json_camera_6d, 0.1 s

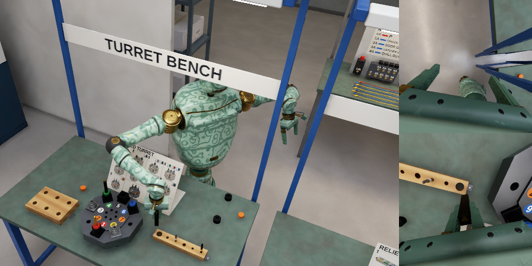R -209 404 1663, -7 78 62, -99 -1 -11, 20. L 510 24 1914, 18 88 44, -68 43 -60, 110. Base. Camera 1511, 7 -78 -63
{"right": {"position": [-0.209, 0.404, 1.663], "rotation": [0.075, 0.627, -0.775, -0.994, -0.011, -0.105], "gripper": 0.020}, "left": {"position": [0.510, 0.024, 1.914], "rotation": [0.715, 0.185, -0.674, -0.675, 0.435, -0.596], "gripper": 0.110}, "base": [0.000, 0.000, 0.000]}

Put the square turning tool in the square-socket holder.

{"right": {"position": [-0.222, 0.377, 1.671], "rotation": [0.354, 0.603, -0.715, -0.932, 0.168, -0.321], "gripper": 0.000}, "left": {"position": [0.510, 0.024, 1.914], "rotation": [0.715, 0.185, -0.674, -0.675, 0.434, -0.596], "gripper": 0.110}, "base": [0.000, 0.000, 0.000]}
